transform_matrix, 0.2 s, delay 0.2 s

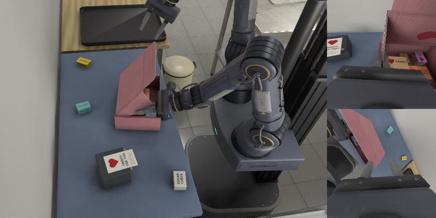R 463 -109 307, 43 12 -90, 85 -39 36, 50. L 496 85 102, 92 -6 -39, -7 -100 -1, 2. Base. Camera 523 818 926, -10 -66 -74, -99 7 7
right matrix: 0.310 0.848 0.430 0.463 0.912 -0.393 0.117 -0.109 0.268 0.355 -0.895 0.307; gripper: 0.050
left matrix: 0.386 -0.065 0.920 0.496 -0.033 -0.998 -0.057 0.085 0.922 -0.009 -0.387 0.102; gripper: 0.002
base: 0.000 0.000 0.000

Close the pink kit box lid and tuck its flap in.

right matrix: 0.128 0.947 0.295 0.485 0.989 -0.143 0.031 -0.078 0.071 0.288 -0.955 0.297
left matrix: 0.388 -0.065 0.920 0.496 -0.033 -0.998 -0.057 0.085 0.921 -0.008 -0.389 0.102; gripper: 0.000
